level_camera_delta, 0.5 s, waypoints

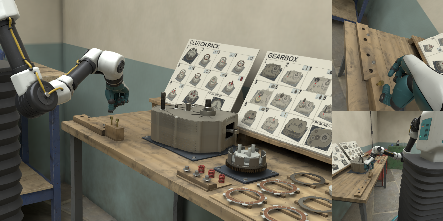R -181 443 1799, 1 100 -1, 7 0 100, 10, tips 17 29 106, 18 65 108, 6 43 74, -10 40 66, -21 39 59. Base. Camera 534, 1 23 97, 100 -3 0

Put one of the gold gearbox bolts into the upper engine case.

R500527500500500500501t500500501i500500500m500500500l501500500 B500500500
